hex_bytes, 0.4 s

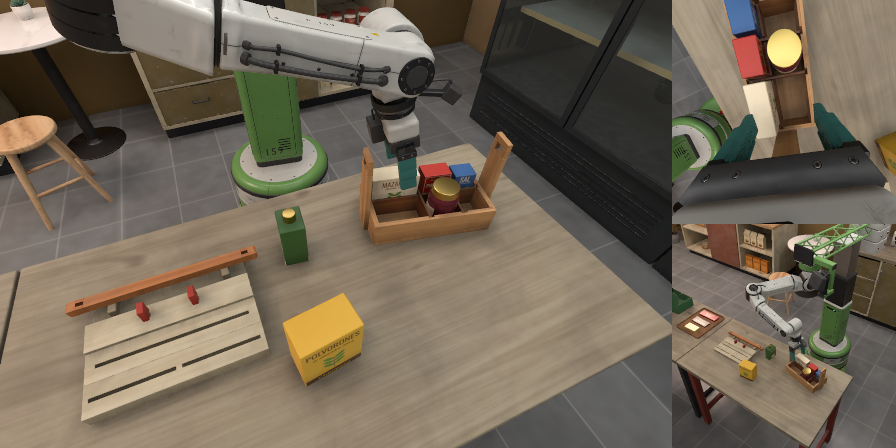R 115 418 510, 21 98 4, 17 0 -99, 79. Base. Camera 571, -1 75 66, 100 1 0

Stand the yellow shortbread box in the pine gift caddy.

6F2C9477D6DE7626FE1EB800800800
